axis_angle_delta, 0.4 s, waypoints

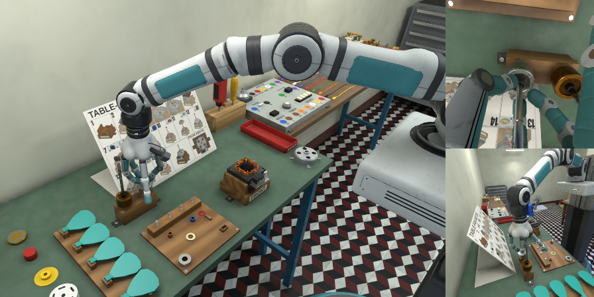R 680 380 114, 0 0 -100, 75 66 0, 20, tips 0 -18 147, 109 -36 133, 11 14 146, -11 15 147, -112 -36 130. Base. Camera 4 819 761, 54 -62 -57, -74 -68 4

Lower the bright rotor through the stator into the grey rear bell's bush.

position: 0.0 0.0 -0.3; rotation: 0.52 -0.85 -0.05 0.2; gripper: 1.4; thumb: 0.0 0.5 0.0; index: 0.4 -0.1 -0.4; middle: -0.3 -0.3 0.0; ring: 0.3 -0.4 0.0; little: -0.1 0.0 -0.1
